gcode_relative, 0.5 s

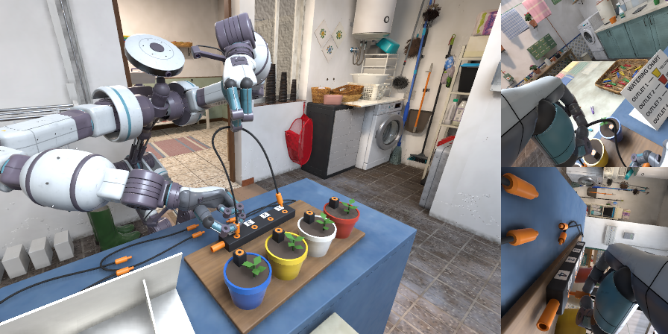R 860 -334 73, 90 4 -44, 1 99 11, 0, tips 24 44 133, 27 69 135, 9 55 79. L 858 -334 318, 13 -12 -98, -70 70 -18, 0, tips 24 -49 133, 28 -64 135, 9 -56 79. Base. Camera 1166 -744 455, -51 76 -39, 83 56 0

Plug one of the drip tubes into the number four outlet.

T1 G91 G1 X0.1 Y0.2 Z-5.9
